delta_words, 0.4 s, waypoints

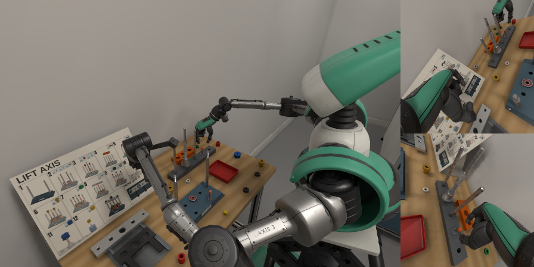R 24 629 973, 1 100 1, -99 1 -11, 18, tips 15 24 124, 15 70 126, 6 43 74, -10 40 66, -22 39 60. L -182 534 612, 0 100 1, 31 1 -95, 27, tips 16 -18 106, 16 -76 107, 6 -44 74, -10 -41 66, -21 -39 60. Base. Camera 1498, 1 51 86, 100 -1 0

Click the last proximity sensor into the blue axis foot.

R left 5 down 14 tipaway 0 open 1t500500500i500499500m500500500r500500500l500500500 L right 0 open 1t500500500i500500500m500500500r500500499l500500500 B500500500
